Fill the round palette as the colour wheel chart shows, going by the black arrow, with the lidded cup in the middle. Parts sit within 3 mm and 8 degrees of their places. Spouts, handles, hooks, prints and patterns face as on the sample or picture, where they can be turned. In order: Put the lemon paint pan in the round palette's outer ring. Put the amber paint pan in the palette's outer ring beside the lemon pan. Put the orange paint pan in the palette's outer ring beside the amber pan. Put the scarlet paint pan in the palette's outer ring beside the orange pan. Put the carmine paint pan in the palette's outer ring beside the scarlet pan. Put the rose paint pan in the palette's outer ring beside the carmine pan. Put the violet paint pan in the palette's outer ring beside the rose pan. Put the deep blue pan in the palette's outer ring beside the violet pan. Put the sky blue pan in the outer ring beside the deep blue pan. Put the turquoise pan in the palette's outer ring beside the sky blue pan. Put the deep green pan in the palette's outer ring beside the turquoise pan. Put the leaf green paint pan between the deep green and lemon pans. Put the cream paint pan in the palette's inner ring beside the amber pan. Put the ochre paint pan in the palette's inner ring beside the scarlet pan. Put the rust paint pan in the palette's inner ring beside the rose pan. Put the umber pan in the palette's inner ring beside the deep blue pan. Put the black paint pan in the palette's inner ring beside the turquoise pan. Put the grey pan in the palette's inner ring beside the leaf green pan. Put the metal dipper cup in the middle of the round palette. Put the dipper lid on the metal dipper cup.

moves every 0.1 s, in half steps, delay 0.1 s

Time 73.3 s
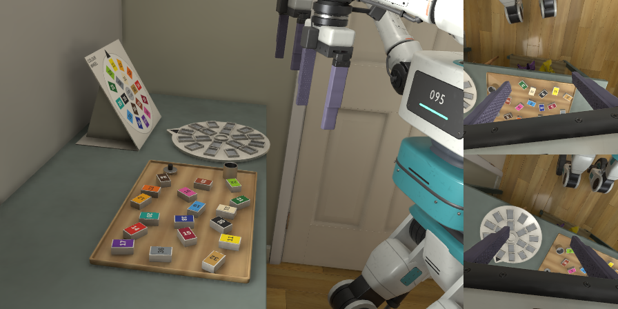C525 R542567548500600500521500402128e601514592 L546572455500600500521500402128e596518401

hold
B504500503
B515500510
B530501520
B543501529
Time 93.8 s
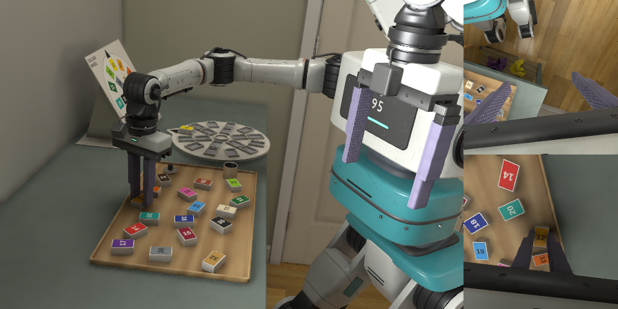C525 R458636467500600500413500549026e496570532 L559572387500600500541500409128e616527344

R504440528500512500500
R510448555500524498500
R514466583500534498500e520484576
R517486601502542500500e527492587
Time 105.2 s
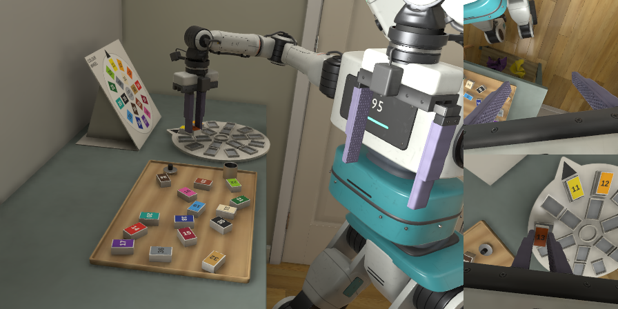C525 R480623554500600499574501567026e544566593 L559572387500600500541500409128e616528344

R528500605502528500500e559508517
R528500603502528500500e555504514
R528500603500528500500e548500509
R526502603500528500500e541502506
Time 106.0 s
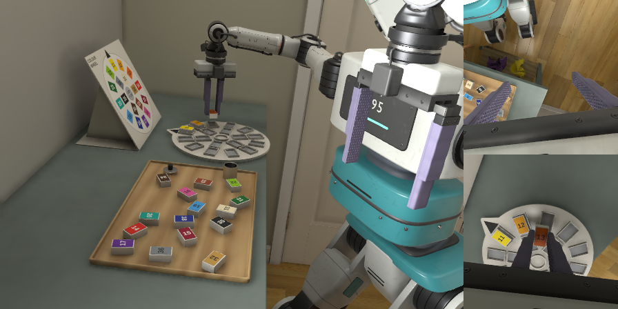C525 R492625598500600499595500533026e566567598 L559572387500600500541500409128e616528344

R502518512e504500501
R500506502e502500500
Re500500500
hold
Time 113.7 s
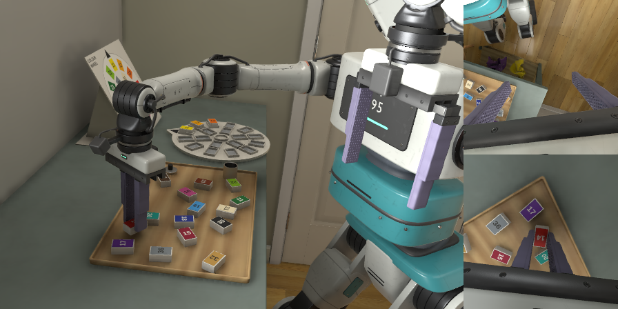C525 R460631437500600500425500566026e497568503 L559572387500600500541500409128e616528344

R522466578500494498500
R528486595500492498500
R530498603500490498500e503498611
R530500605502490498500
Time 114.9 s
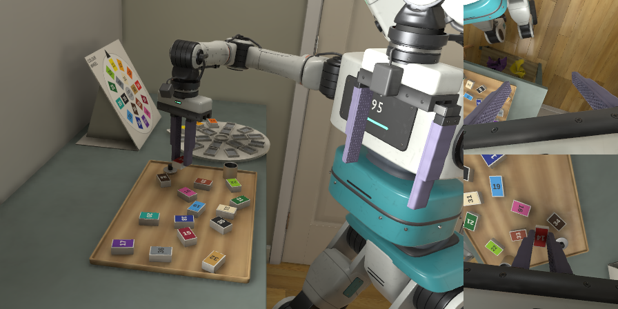C525 R478623498500600500414500551026e509567566 L559572387500600500541500409128e616528344

R530500603500492500500
R530500603502492498500
R529500601502492498500
R529500601502492500500
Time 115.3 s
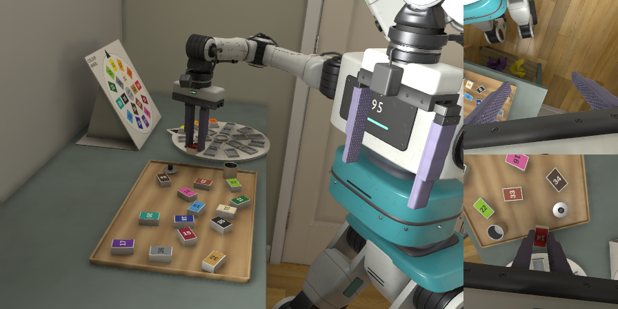C525 R485623521500600499411500545026e526567583 L559572387500600500541500409128e616528344

R530500603502492500500
R530500603500490500500
R528500603500490500500e588504531
R528500603502492500500e582506524
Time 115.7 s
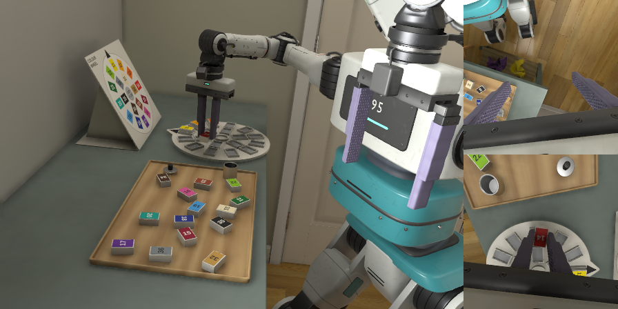C525 R491623544500600499408500539026e547566594 L559572387500600500541500409128e616528344

R530500603502492498500e578506519
R530500603502492500500
R530500603502492500500
R530498603502490500500
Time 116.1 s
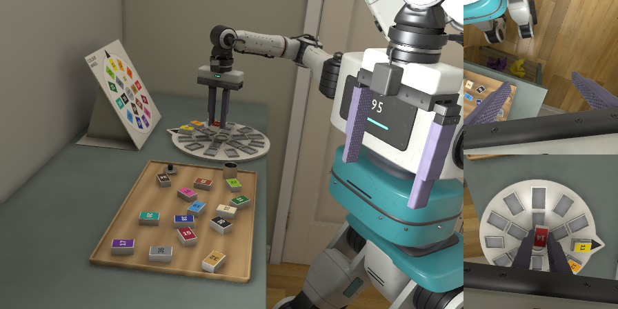C525 R497623566500600499406500533026e565567598 L559572387500600500541500409128e616528344

R530500603500490500500e555502502
R529502601500492500500e548506497
R526510591502492500500e538508496
R522518578502494500500
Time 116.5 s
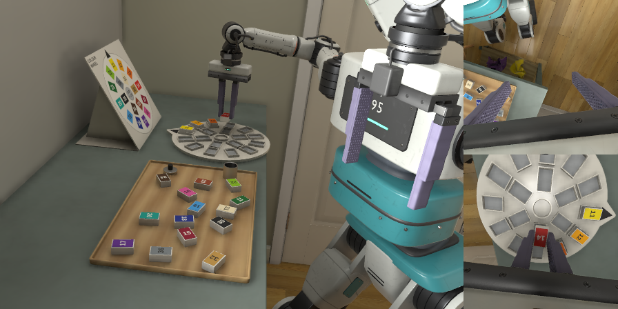C525 R504623589500600499404500527026e578568598 L559572387500600500541500409128e616528344

R514526553502496500500
R506528527
R503518510
R500506502
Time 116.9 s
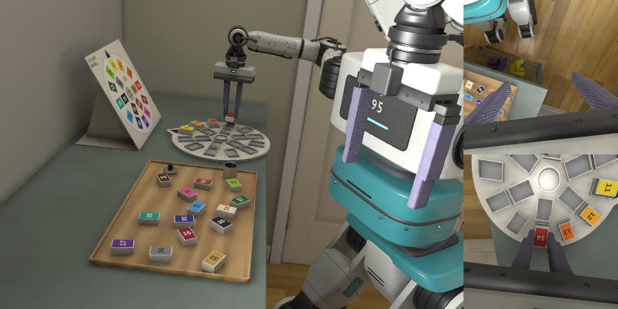C525 R507629601500600500403500523026e582568598 L559572387500600500541500409128e616528344

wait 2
R500500500
R500502500
R500510502
R500520502500498500500
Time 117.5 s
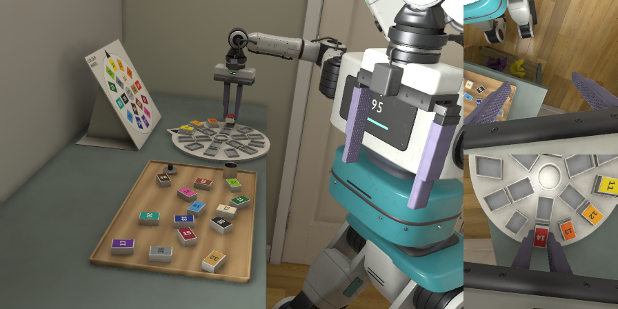C525 R508630601500600500403500523026e582568597 L559572387500600500541500409128e616528344

R498522502
R500518502
R500514500
R500510500
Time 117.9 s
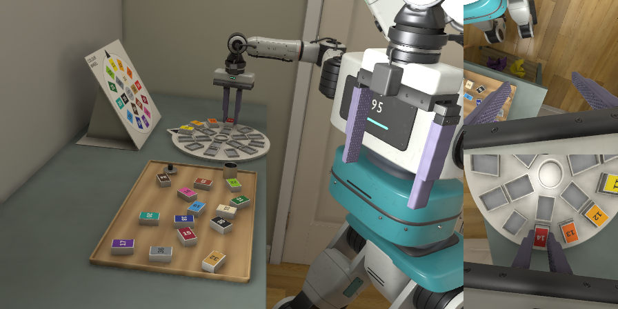C525 R508634602500600500403500522026e583569597 L559572387500600500541500409128e616528344

R500506500
hold
hold
R500502500500500500511
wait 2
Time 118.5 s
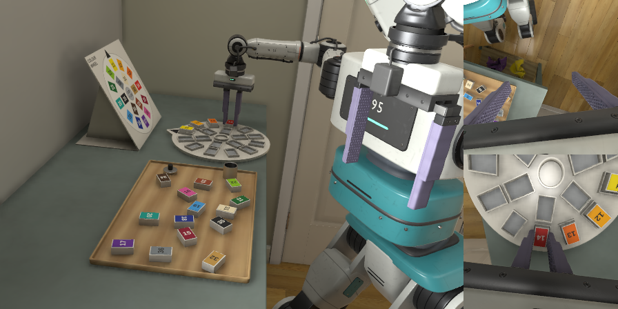C525 R508635602500600500403500522026e583568597 L559572387500600500541500409128e616528344

hold
hold
hold
R499488496
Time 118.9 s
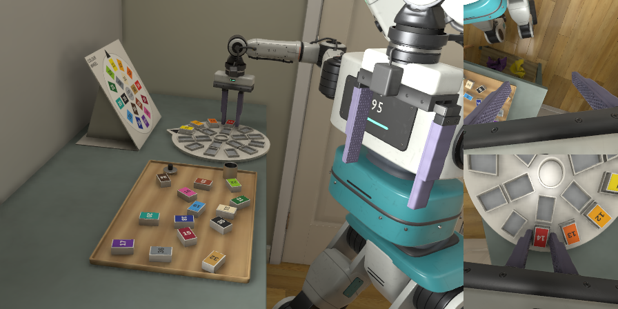C525 R508635602500600500403500522037e583569597 L559572387500600500541500409128e616528344

R499464492e496502501
R496454472
R491460443500496500500
R491476416500490498500
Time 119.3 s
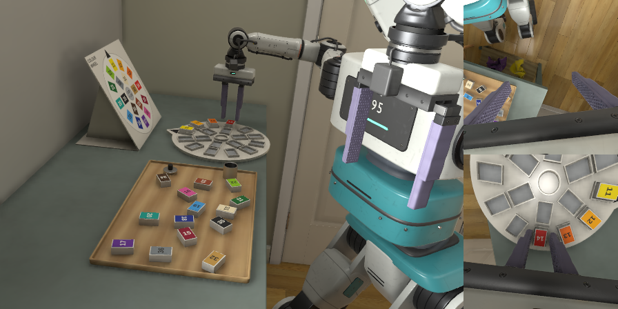C525 R507628597500600500402500522037e582569598 L559572387500600500541500409128e616528344

R489490401500488498500e474504502
R486498393500486500500
R486500393498486500500
R488500393498486500500
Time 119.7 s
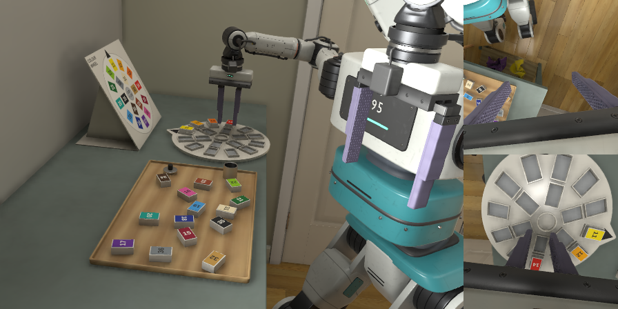C525 R504626575500600501401500513037e576568598 L559572387500600500541500409128e616528344

R488500393498486500500
R488500393498486498500
R486500393498486498500
R486500393498486500500
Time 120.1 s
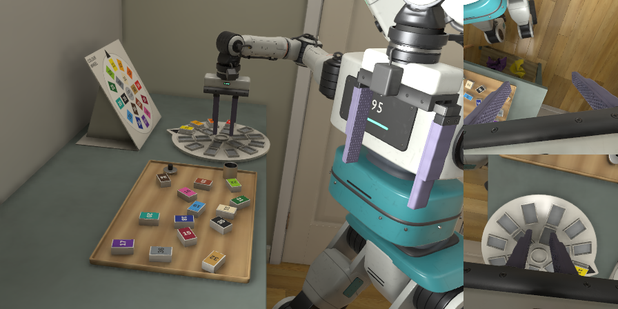C525 R501626552500600500400500502037e563567598 L559572387500600500541500409128e616528344

R488500393498486500500
R488500393498486500500
R486500393500486500500
R486500393500486500500
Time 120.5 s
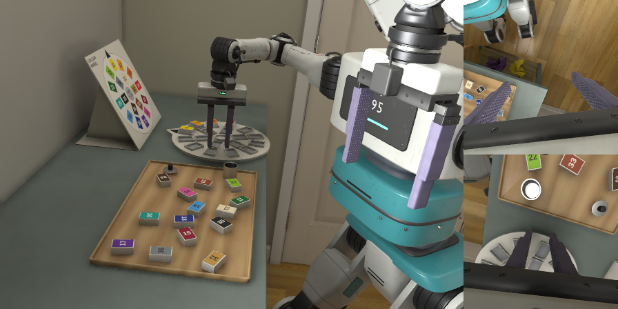C525 R499626528500600500400500491037e542567592 L559572387500600500541500409128e616528344

R486500393498486500500e406496437 Le498500500
R486500393498486500500
R486498393498486500500
R488500393498486500500
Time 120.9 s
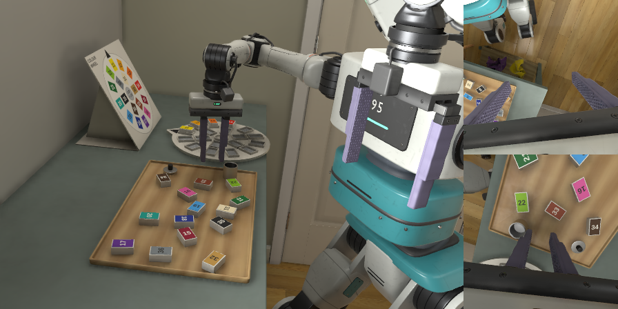C525 R496626504501600501402501481037e520566578 L559572387500600500541500409128e616528344

R486500393498486502500
R486500393498486500500
R488500393498486500500e449496401
R488500393498486500500e459490401
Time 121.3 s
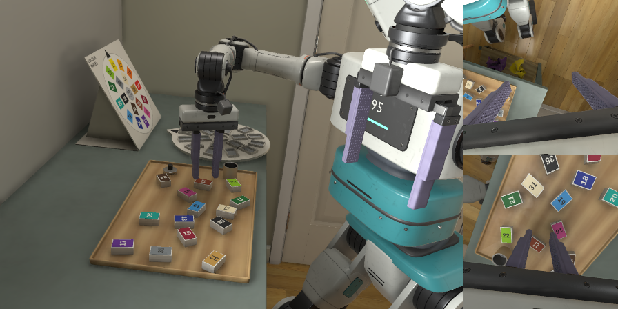C525 R493626481501600501405501470037e504566557 L559572387500600500541500409128e616528344

R486500393498486502500
R486500393498486502500
R486498393498486500500
R489502399498486500500
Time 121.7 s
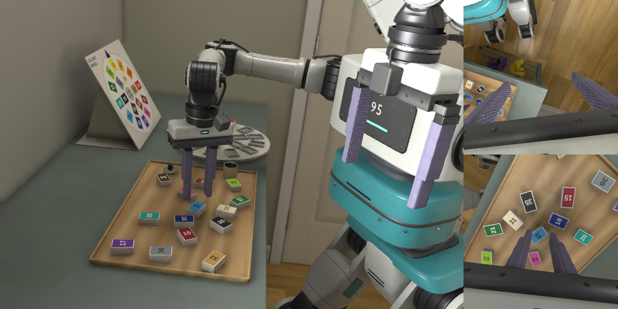C525 R490626457500600500408501460037e496565534 L559572387500600500541500409128e616528345

R488504407498488502500
R491506425498492502500
R492510449498494500500
R494510473
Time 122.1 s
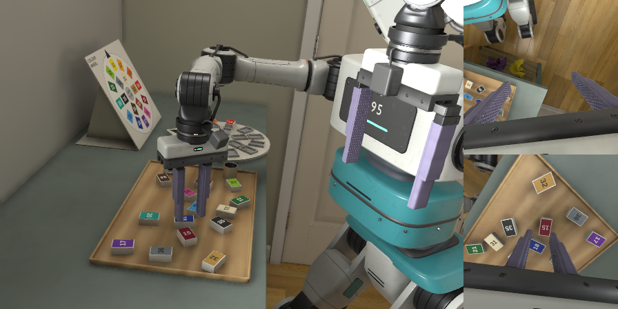C525 R488626438500600500412501453037e495565514 L559572387500600500541500409128e616528345

R498506488
R500502498
hold
hold
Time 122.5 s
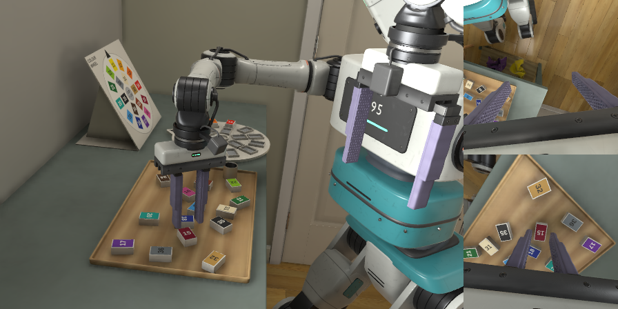C525 R487628436500600500412500452037e495566510 L559572387500600500541500409128e616528344

R498524502e500502502 Le501492496
R498544502e498510502
R498542502e500520498
R500530502e500520498
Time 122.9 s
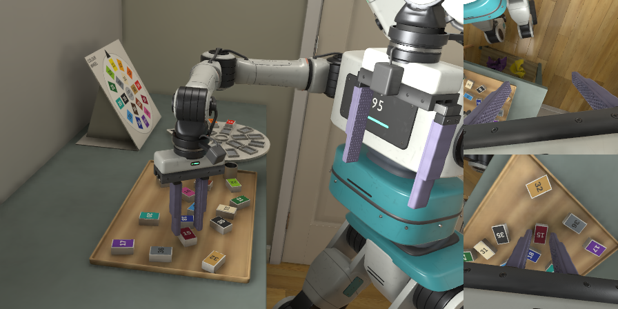C525 R487634436500600500412500452037e495566511 L559572387500600500541500409128e616527344

R498514500500500502500e500506500
hold
hold
R502498500500500500485
hold
